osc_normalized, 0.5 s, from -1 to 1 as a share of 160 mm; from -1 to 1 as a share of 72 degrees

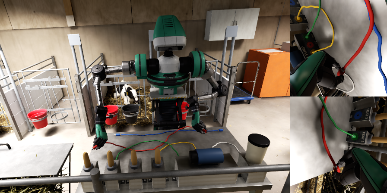R 434 -498 82, 22 -59 -78, 68 67 -31, 4, tips 15 34 124, 16 60 125, 7 44 63, -10 42 56, -22 42 51. L 317 202 73, 30 70 -64, -61 66 44, 4, tips 14 -33 124, 17 -59 126, 7 -45 63, -10 -42 56, -22 -42 51. Base. Camera 1267 -178 771, -91 -1 -41, 2 100 -5

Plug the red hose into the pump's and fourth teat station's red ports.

[0.248, 0.073, 0.020, 0.032, 0.014, 0.338, 1.00, 0.000, 0.020, -0.006, 0.000, -0.012, -0.006, 0.000, 0.000, 0.000, 0.001, 0.011, -0.004, 0.000, 0.000, 0.000, 0.632, -0.541, 0.046, -0.165, 0.008, -0.290, 1.00, 0.000, 0.000, 0.000, 0.000, 0.000, 0.000, 0.000, 0.000, 0.000, 0.000, 0.000, 0.000, 0.000, 0.000, 0.000, 0.000, 0.000, 0.000]
